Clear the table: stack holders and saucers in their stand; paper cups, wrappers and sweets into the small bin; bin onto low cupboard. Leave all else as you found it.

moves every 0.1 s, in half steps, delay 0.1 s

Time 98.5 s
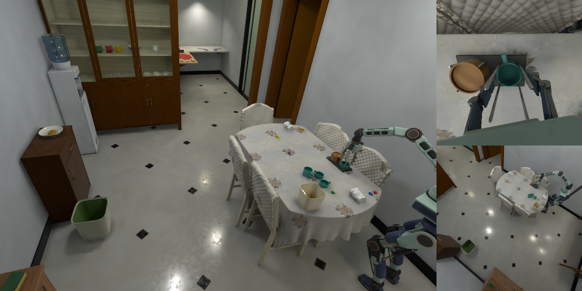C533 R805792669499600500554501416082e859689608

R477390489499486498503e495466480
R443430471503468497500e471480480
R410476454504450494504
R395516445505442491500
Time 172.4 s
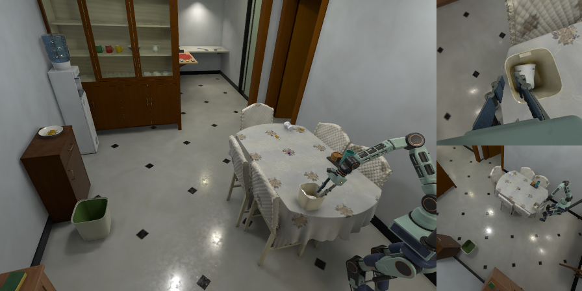C533 R691772537458591497479494597029e798668545

R506548499e491520513
R502550499
R502552499
R500550500
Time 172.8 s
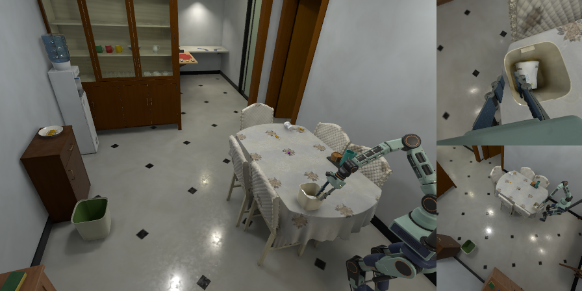C533 R692781537458591495477494597029e796672548

R500542500
R500532500501500502471
R500520500
hold
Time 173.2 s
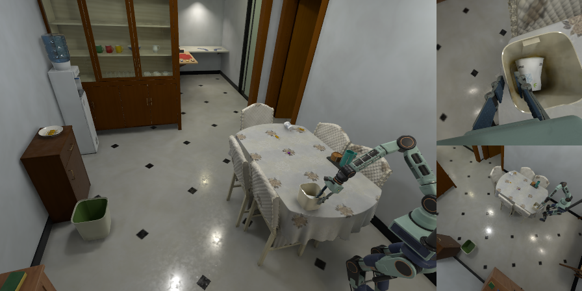C533 R692790537457590495477494597028e792675549

hold
hold
hold
R504476505500502500500
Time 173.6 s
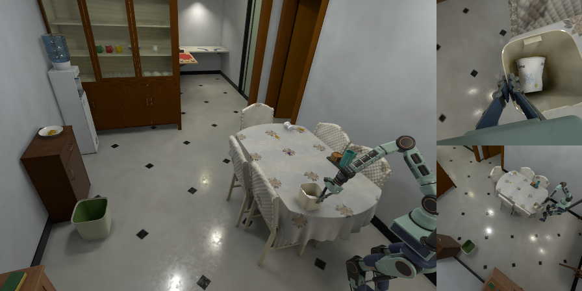C533 R692791537457590495477494597003e791675549

R510448508500506500500
R526430519500514500500e548460484
R543428531500522500500
R557434542500528500500
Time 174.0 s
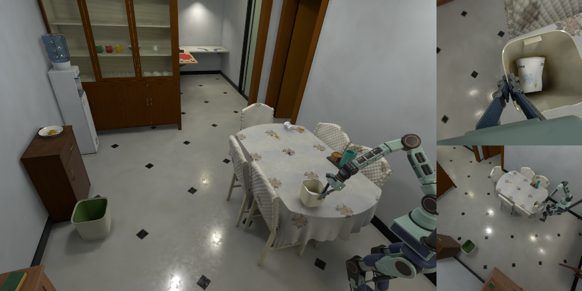C533 R695782539457590498483494598003e797670546

R566442547499534498500
R569448549499538498500
R571450553500538500500
R571450553502538499500e549454444
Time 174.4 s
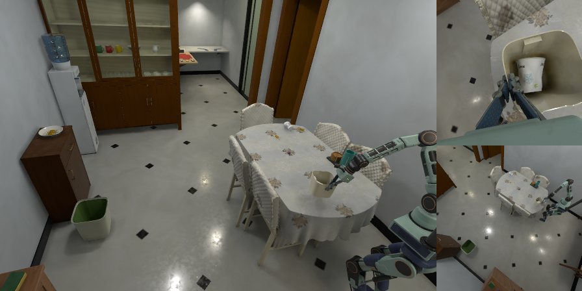C533 R708769549458590508507495600003e811657537

R568452552502538499500
R571452553500538500500
R573450552500538500500
R574450554501538497500
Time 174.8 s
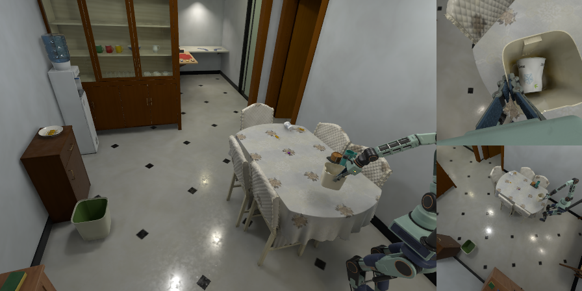C533 R724758561462590520535494593003e821648525

R570452551501538497500
R569452554500538500500
R571450553500538500500e512482450
R573450552501538497500e507484453
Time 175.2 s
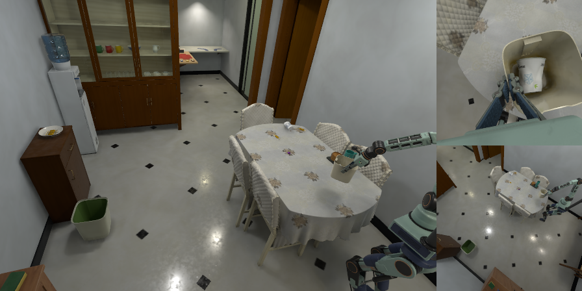C533 R739747572470590530561495579003e827642512

R570452551501540497500e500486456
R571450553502540499500
R570452551502538499500
R563456546502532499500
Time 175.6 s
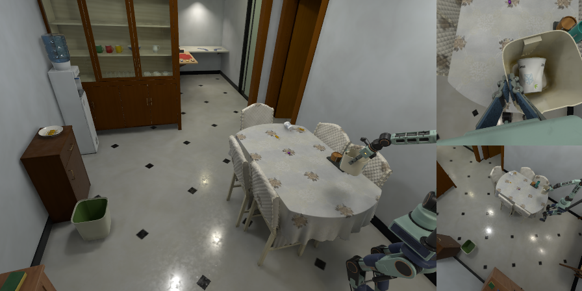C533 R755737584480591537582494558003e828639502

R553464537502528499500
R539476526501520497500
R524484518499512498500
R510492508500506500500
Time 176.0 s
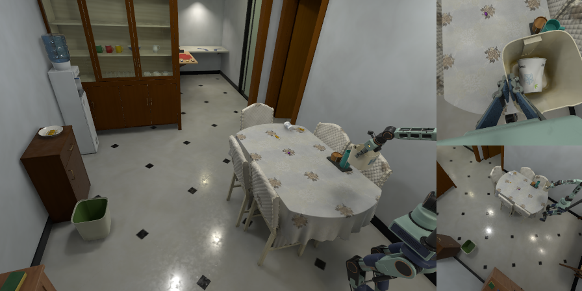C533 R767729592489591541592494539003e826638498

R506496504
R502498499502502499500
R500498500
hold
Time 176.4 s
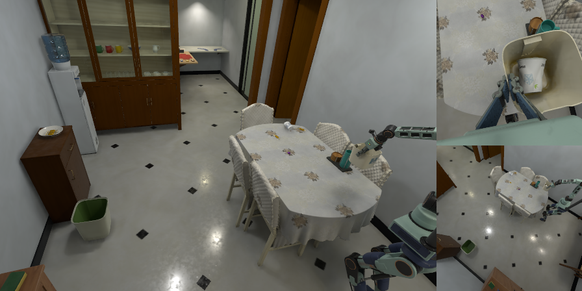C533 R768728593490591541593494536003e826637498

hold
R500500500
B497503506
B492509518
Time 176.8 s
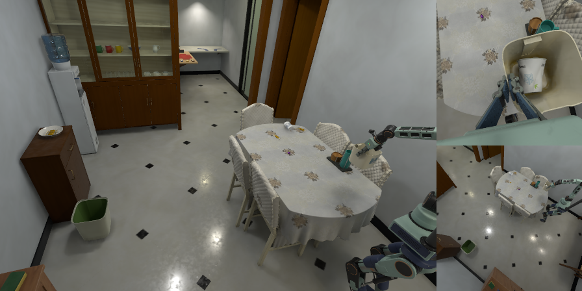C533 R768728593490591541593494536003e826637498

B486515530
B481520541
B476525551
B472529559
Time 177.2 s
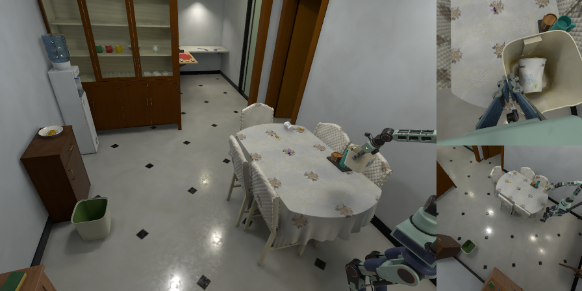C533 R752728579486591540589494546003e821638492

B470531564
B468533568
B468533568
B469532566
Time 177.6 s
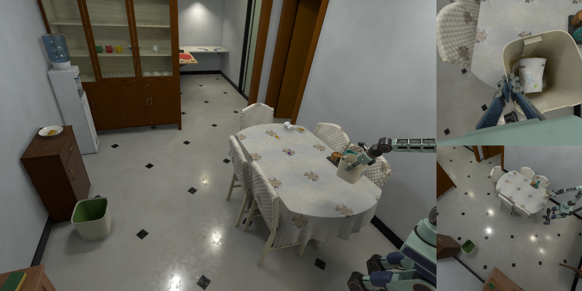C533 R725728545478591536578494562003e810637474

B471530563
B474527556
B478522547
B482518538
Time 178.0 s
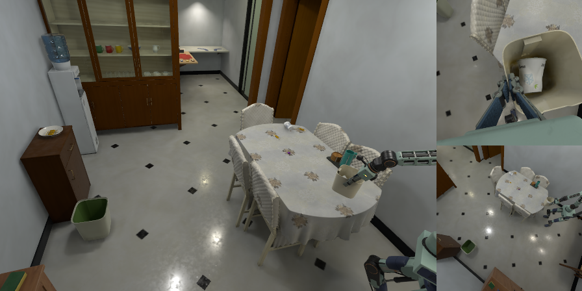C533 R707728510472591532566493575003e803637454

B488513527
B494507514
B499502504
B504502500
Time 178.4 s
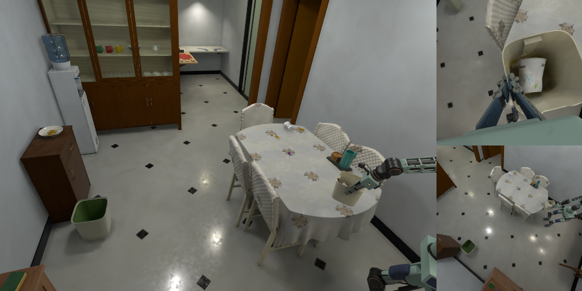C533 R702728496470591530560494580003e801637445

B509506500
B513510501
B517513501
B521515501
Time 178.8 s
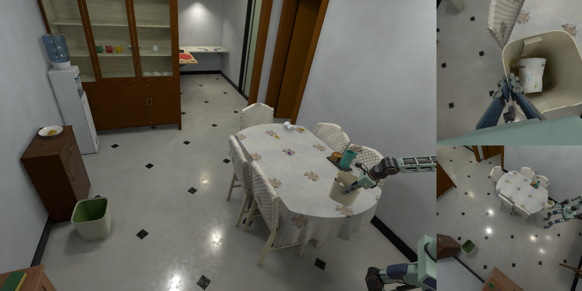C533 R697728496470591530560494580003e797637445

B525518502
B528520503
B532523503
B536526503
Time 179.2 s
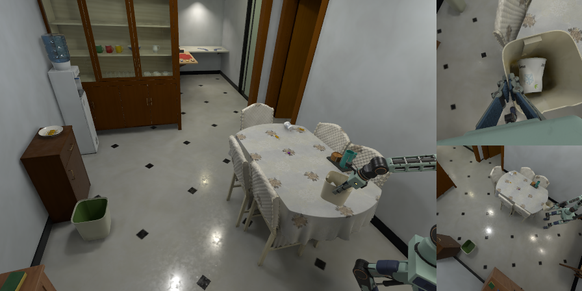C533 R683728495470591529560494580003e784637445

B538528503
B541529503
B544531503
B547534503
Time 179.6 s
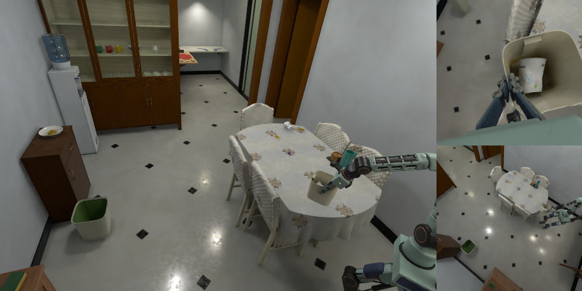C533 R661728494469591529559494581003e763637445

B549535504
B551536504
B552537504
B553539504
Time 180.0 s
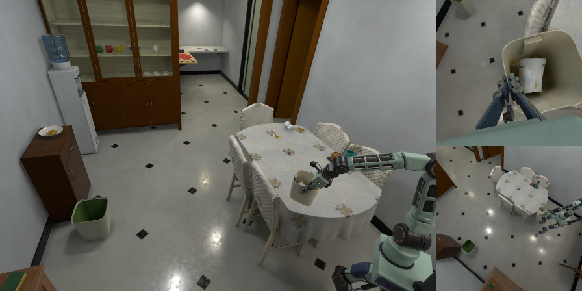C533 R633728492469591529558494581003e737637444

B555540504
B556540504
B555539505
B555539505
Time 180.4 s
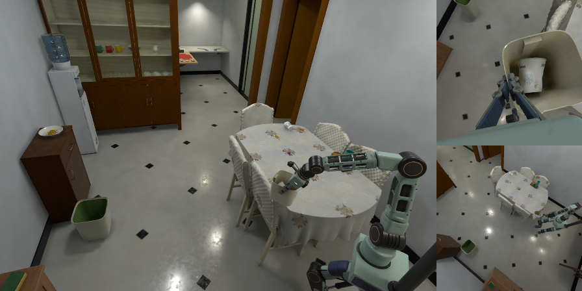C533 R602728490469591528557494582003e707637443

B555539504
B554539504
B553538504
B551537504
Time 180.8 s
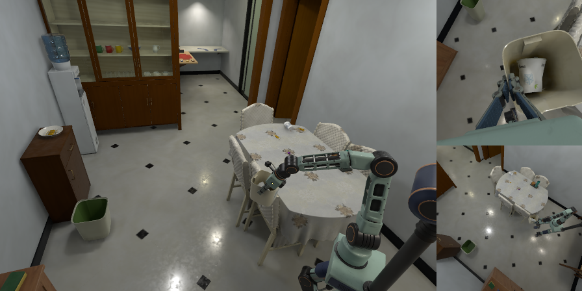C533 R572728487468591528556494583003e678637441

B549536504
B547534504
B545532503
B542530503
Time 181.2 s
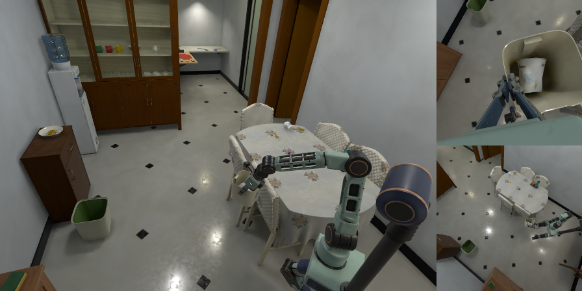C533 R545728483468591528555494583003e650637439

B539527503
B536525503
B533524503
B529521502
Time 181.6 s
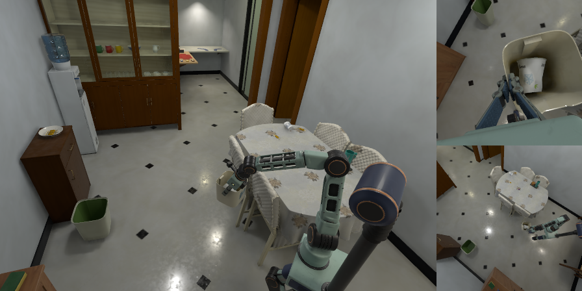C533 R524728481468591527554494584003e629637438

B525518502
B521515502
B517512501
B513509501
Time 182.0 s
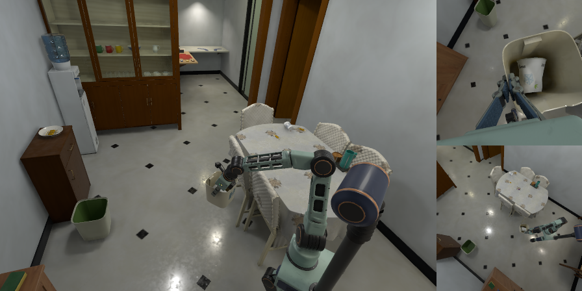C533 R511728479468591527554494584003e615637437

B508506501
B504503500
B503501499
B505500497
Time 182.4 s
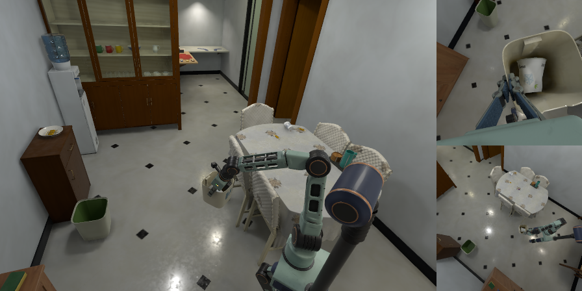C533 R507728479468591527554494584003e610637436

B510501495
B516501493
B522502490
B527502487
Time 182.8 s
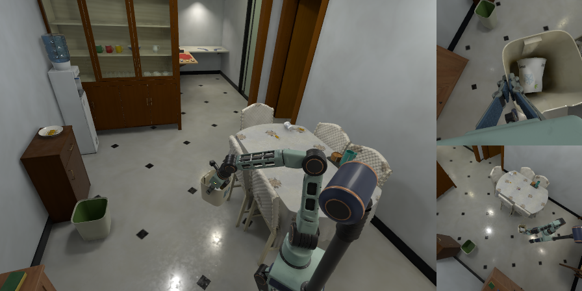C533 R503728483468591528555494583003e607637438

B532502485
B537502483
B541502481
B545502479
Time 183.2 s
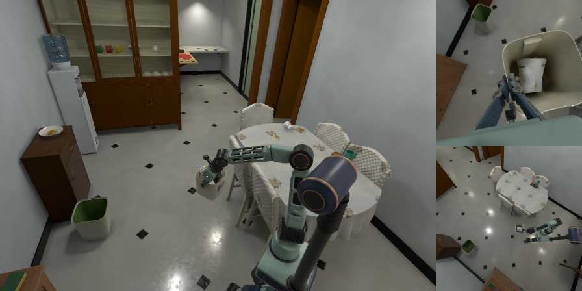C533 R494728496469591529559494581003e596637445

B549503477
B553503474
B557503473
B561503471
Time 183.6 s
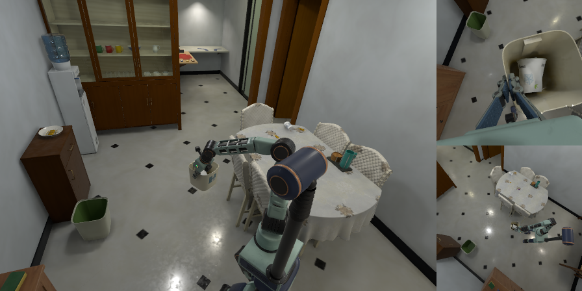C533 R481728515472591531565494576003e580637457

B563503470
B565502469
B568502468
B570503467
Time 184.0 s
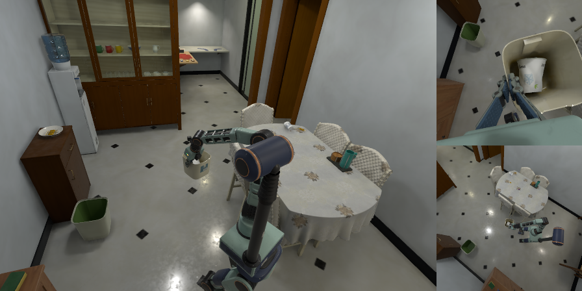C533 R467728541475591534571494570003e560637474

B572503466
B572503466
B573503465
B573503465
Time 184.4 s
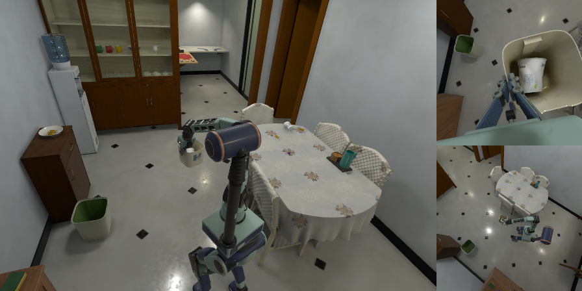C533 R454728572478591536578494562003e539637496

B574503465
B574503465
B573503466
B571503466
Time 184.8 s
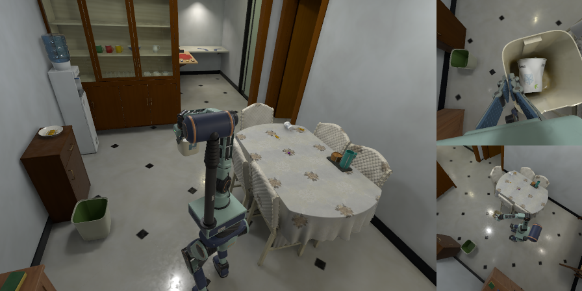C533 R444728606482591538584494553003e521637520

B571503466
B569503467
B567503468
B565503469
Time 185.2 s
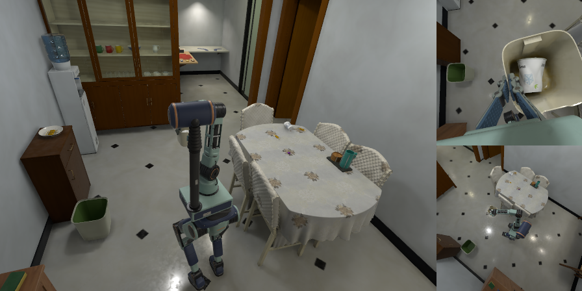C533 R438728637486591540589494545003e506637544

B562503471
B558503473
B555502474
B551502476
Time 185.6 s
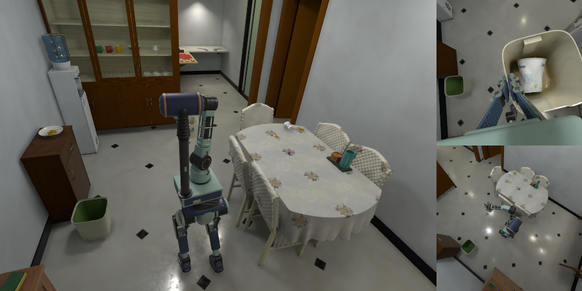C533 R435728665490591541593494537003e494638568

B547503478
B543503479
B538502482
B533502484
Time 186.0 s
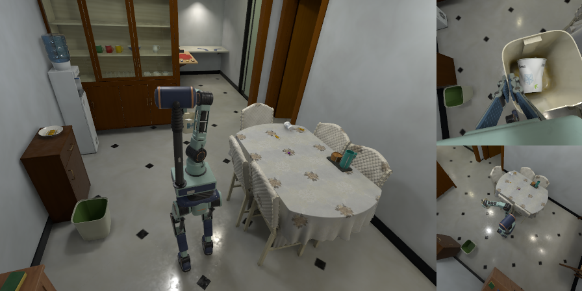C533 R435728687493591541595494530003e487638586

B528502487
B523501489
B518501492
B513501494
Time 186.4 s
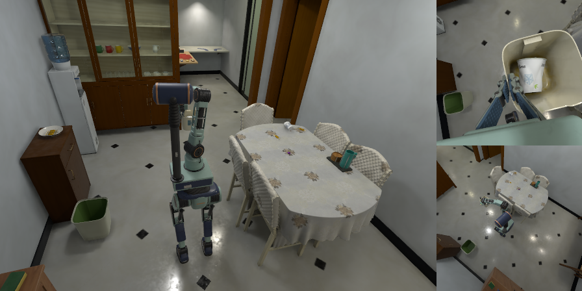C533 R435728699494591542596494527003e483638597

B508501496
B503500497
B504502494
B509507487
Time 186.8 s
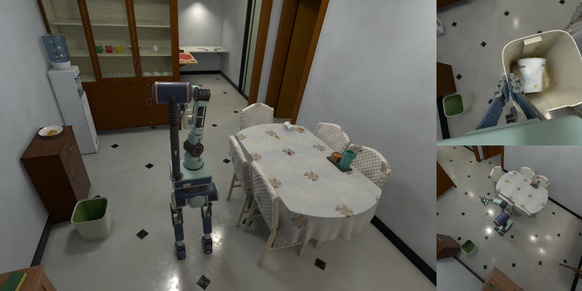C533 R436728702495591542597494525003e482638601

B516512479
B522515470
B527518462
B532522455
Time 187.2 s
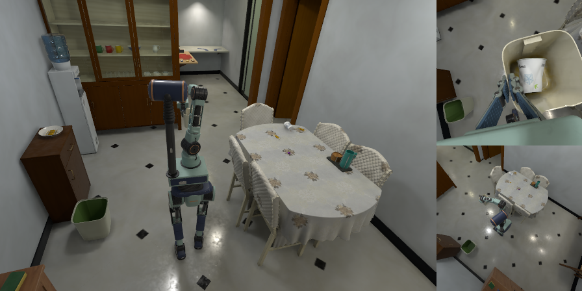C533 R438728710498591542598494518003e478637605

B537525449
B541527443
B545529438
B549532433
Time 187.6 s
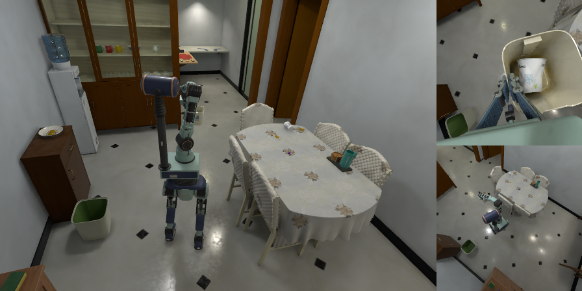C533 R445728727504591542600494502003e468637616

B551533430
B553534428
B553534427
B554534426
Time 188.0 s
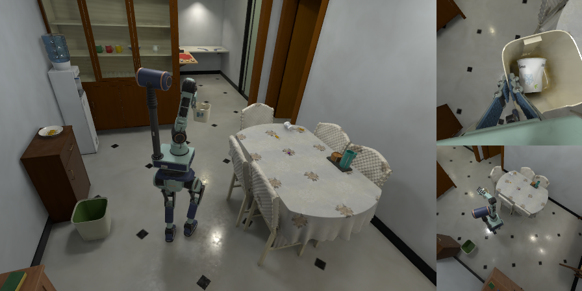C533 R459728748513591540598494481003e458637634

B554534426
B552533429
B550532431
B547530435
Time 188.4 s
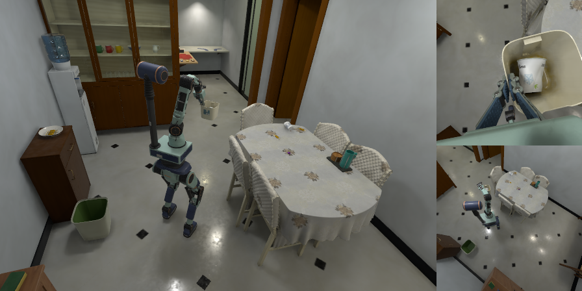C533 R478728766522591536591494460003e452638655

B544529439
B540527445
R500500500499500498500 B535524451
R499498498 B531520457
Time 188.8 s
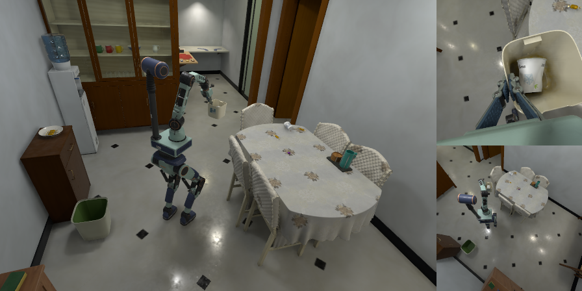C533 R496728777528591532583494444003e450638674

R499498498 B525517464
B520514472
B514510480
B508506488
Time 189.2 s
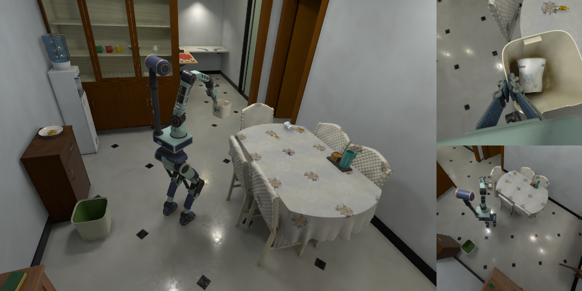C533 R507728782531591528576494436003e451637686

hold
hold
hold
hold
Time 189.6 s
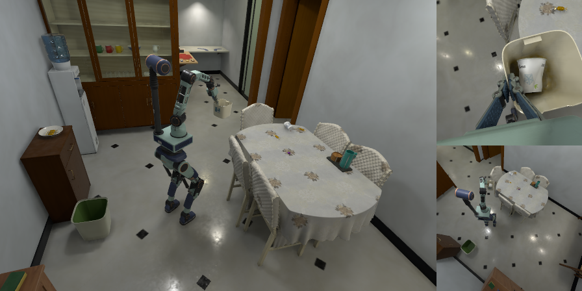C533 R508728782532591528576494435003e451637687

hold
B501501498
B504504494
B507507489
B511511483
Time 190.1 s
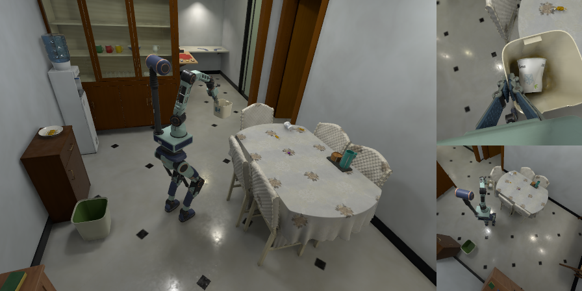C533 R509728782532591528575494434003e451637687

B514514477
B517517472
B520519467
B523522462
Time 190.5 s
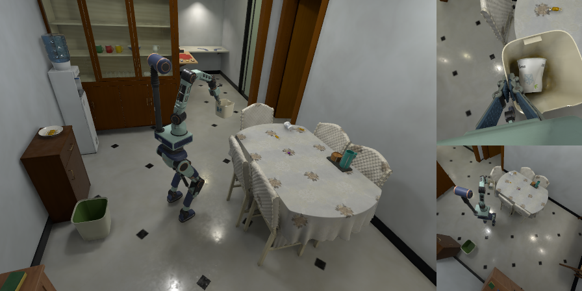C533 R514728785534591526571494430003e451637694

B526525458
B529528454
B531529451
B533531447
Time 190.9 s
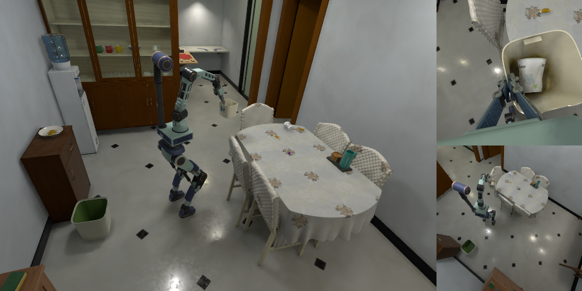C533 R526728788537591521562494421003e451637706

B535533443
B537534442
B538534440
B540536438
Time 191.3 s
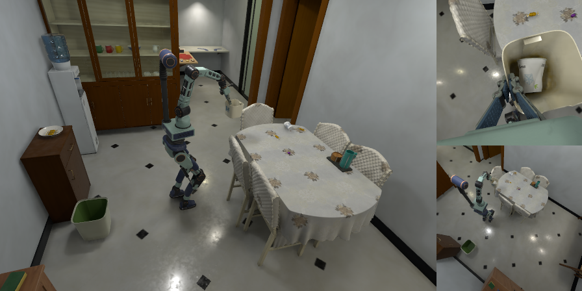C533 R542728790540591515548494412003e455637721

B539536438
B540537437
B540537436
B540536437
